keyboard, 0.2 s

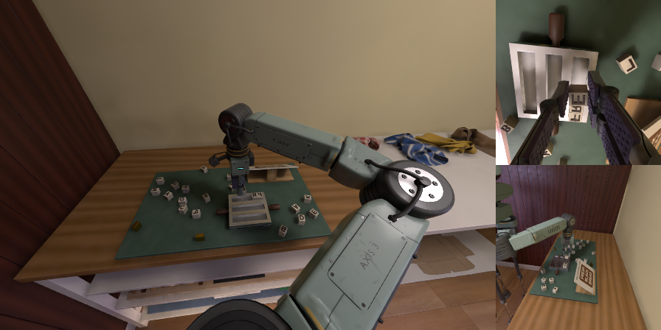R -30 414 399, 0 100 0, -21 0 98, 23. Base. Camera 513, 0 62 79, 100 0 0

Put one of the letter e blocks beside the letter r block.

> d14 f7 w3 e4 x23
